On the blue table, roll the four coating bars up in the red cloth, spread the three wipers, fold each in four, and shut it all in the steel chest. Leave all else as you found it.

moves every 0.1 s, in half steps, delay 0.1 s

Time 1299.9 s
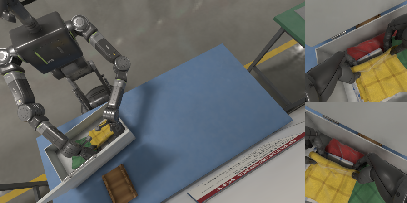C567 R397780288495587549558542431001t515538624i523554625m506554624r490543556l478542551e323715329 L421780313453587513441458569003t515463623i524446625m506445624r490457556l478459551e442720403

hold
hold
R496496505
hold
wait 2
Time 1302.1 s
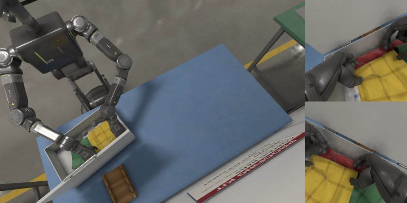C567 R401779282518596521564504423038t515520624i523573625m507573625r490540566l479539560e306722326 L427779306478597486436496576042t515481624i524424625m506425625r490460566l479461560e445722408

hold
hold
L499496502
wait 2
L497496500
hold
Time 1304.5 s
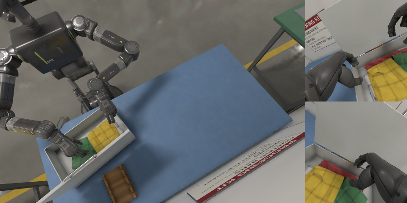C567 R392738284522597501564486424045t515517624i523577625m507577625r490540566l479539560e288707319 L423742329496595469437521574042t515482624i524424625m506425625r490460566l479461560e460711424

R493430499492500501500 L507450553497500492500
R494432498492500501500 L508454549497500495500e518474534
R496456499 L504470532498500496500
hold
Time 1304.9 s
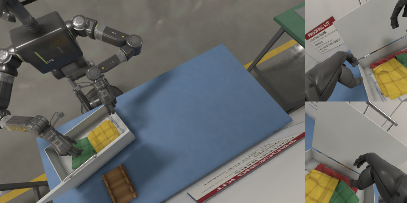C567 R391726283522597495563482425045t515517624i523577625m507577625r490540566l479539560e288701318 L425733338500594467438526574042t515482624i524424625m506425625r490460566l479461560e463706430

hold
hold
hold
hold
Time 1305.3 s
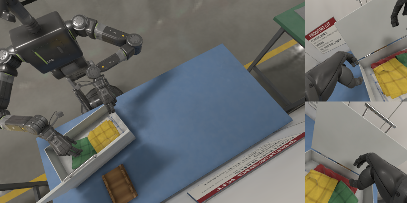C567 R391726283522598496563483425045t515517624i523577625m507577625r490540566l479539560e289701318 L425733338500594467438526574042t515482624i524424625m506425625r490460566l479461560e463706430

hold
hold
hold
R504464501494500498500 L517502514500502497500
R511430499490502496500e512462495 L535506530498504496500
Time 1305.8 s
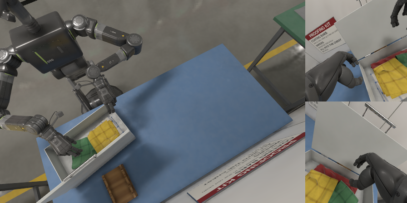C567 R391726283522598496563483425045t515517624i523577625m507577625r490540566l479539560e289701318 L425733338500594467438526574042t515482624i524424625m506425625r490460566l479461560e463706432

R516408500487502497500e520456496 L547508538498506496500
R517412502486502498500e524460497 L547508538500506494500
R517412499487502497500e523460498 L545508536500506494500
R514416496487502497500 L544510535500506494500
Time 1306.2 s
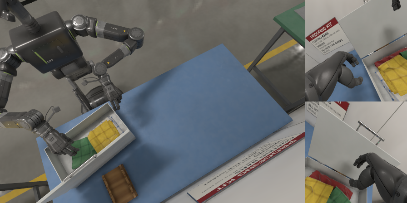C567 R394709282524596486562474426045t515517624i523577625m507577625r490540566l479539560e293692317 L435735345503594466442529576042t515482624i524424625m506425625r490460566l479461560e467705445

R514414496487500497500 L543506532498506496500e506482569
R515416495485500495500 L541508532498506496500
R515422492487502497500 L539512531500504494500
R518430489488502495500 L536516531500504494500
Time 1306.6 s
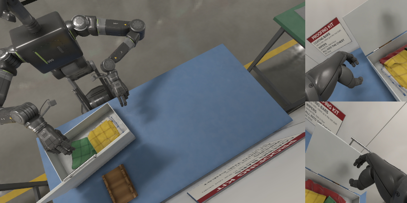C567 R398692280526594477561466428045t515517624i523577625m507577625r490540566l479539560e298683317 L444738351504594465446531578042t515482624i524424625m506425625r490460566l479461560e467702459

R519430487488502495500 L536516529500504494500
R520432486488502495500 L533516529500504494500
R522440484488502495500 L530516526500502494500
R523452480488502495500 L529516525500502494500
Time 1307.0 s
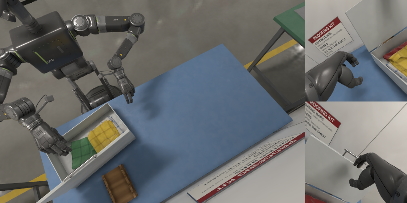C567 R403678277528591470559459430045t515517624i523577625m507577625r490540566l479539560e304677319 L452741357507593465450534580042t515482624i524424625m506425625r490460566l479461560e466700468

R524468473490502496500 L527514524501502496500
R527482468493500496500 L524512521501502498500
R530494462495500496500 L523512520501504498500
R531502461495500496500 L520510517
